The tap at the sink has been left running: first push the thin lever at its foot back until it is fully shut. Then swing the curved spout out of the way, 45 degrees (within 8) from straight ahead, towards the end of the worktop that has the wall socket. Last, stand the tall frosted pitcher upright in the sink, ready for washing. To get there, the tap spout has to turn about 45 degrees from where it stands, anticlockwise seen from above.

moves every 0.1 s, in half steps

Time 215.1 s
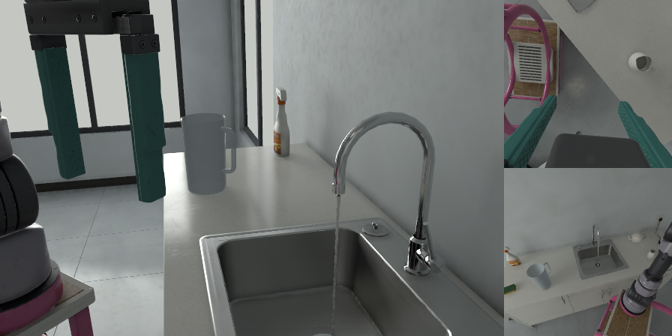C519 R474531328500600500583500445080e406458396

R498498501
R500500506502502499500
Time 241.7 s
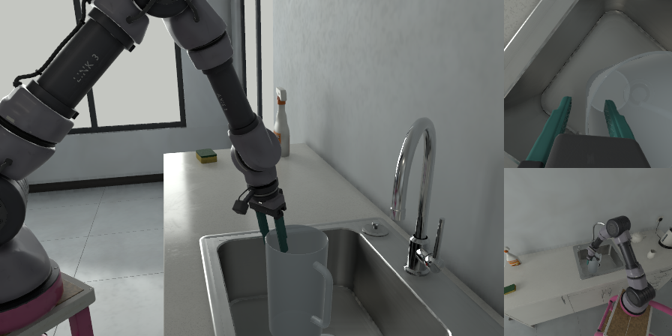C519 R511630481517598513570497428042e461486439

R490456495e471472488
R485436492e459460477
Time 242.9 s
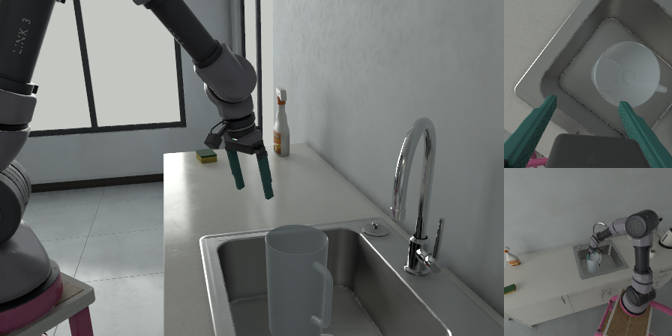C519 R500593476517598513570497428080e433465424

hold
hold
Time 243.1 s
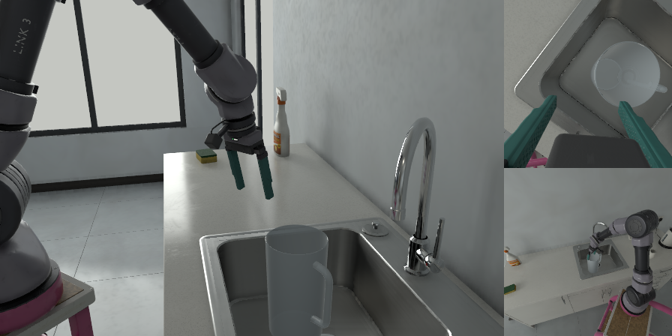C519 R500593476517598513570497428080e433465424

hold
hold
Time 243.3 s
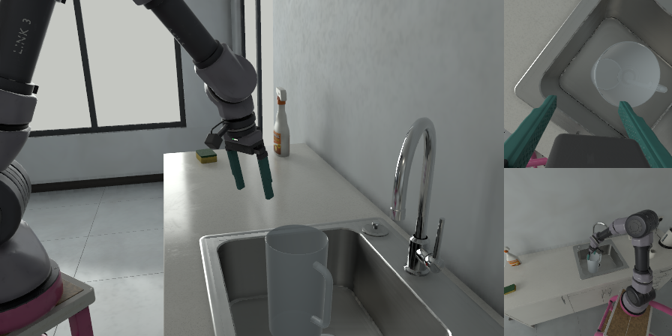C519 R500593476517598513570497428080e433465424

R496498501
hold
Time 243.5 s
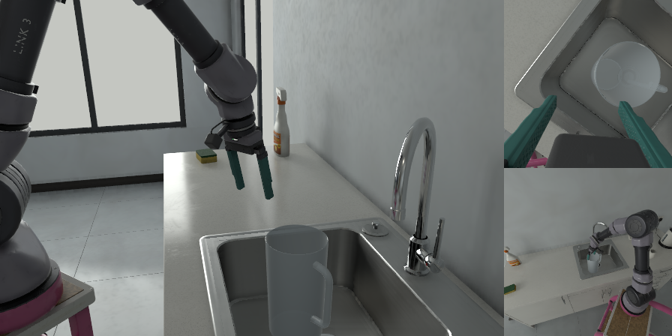C519 R500593476517598513570497428080e433465424

hold
hold
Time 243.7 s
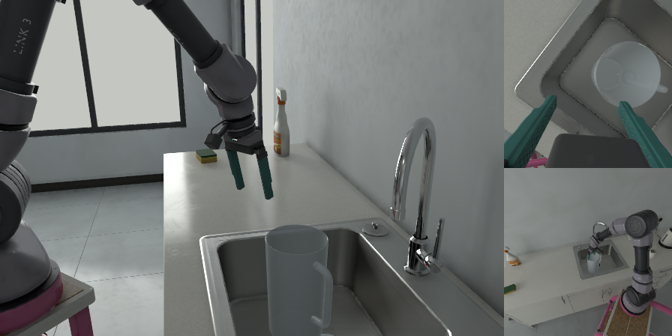C519 R500593476517598513570497428080e433465424

hold
hold
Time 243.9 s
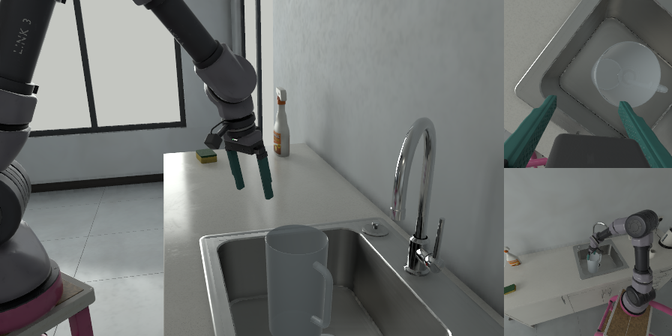C519 R500593476517598513570497428080e433465424

hold
hold
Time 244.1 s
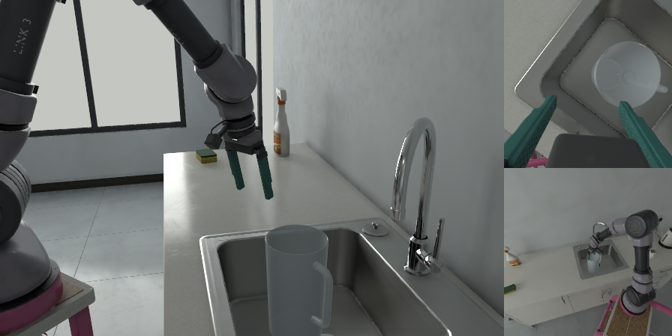C519 R500593476517598513570497428080e433465424

hold
hold
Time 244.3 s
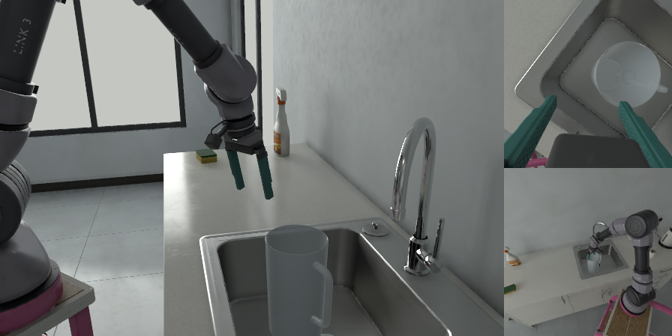C519 R500593476517598513570497428080e433465424

hold
hold
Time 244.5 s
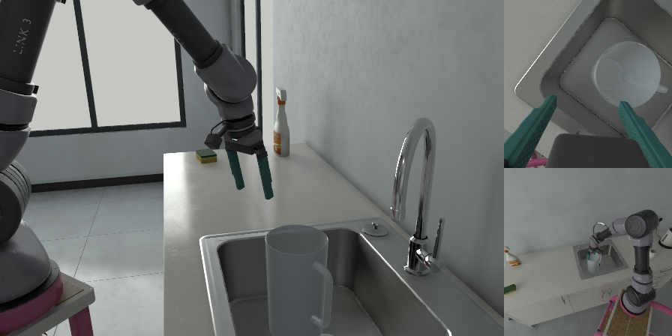C519 R500593476517598513570497428080e433465424

hold
hold
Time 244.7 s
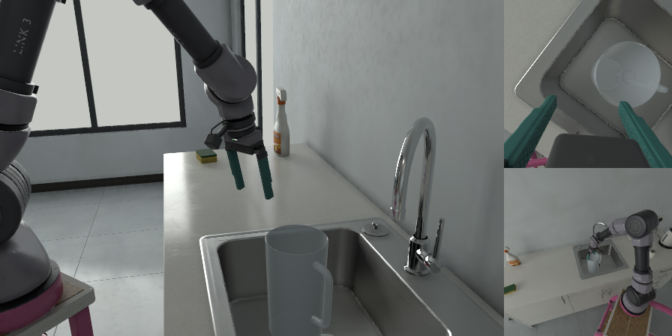C519 R500593476517598513570497428080e433465424

hold
hold
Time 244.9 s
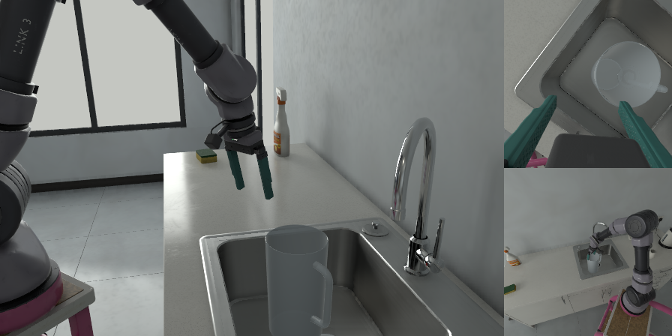C519 R500593476517598513570497428080e433465424

done
